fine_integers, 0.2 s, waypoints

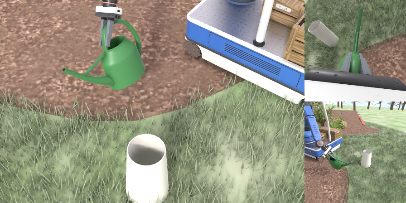R 530 758 361, -29 61 -74, 93 0 -36, 26. Camera -523 1774 1618, 40 -52 -76, -80 -61 0
53003,75815,36068,-18123,-15987,-2592,2593

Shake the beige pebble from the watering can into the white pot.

47381,77111,37388,-17971,-15043,-1360,0
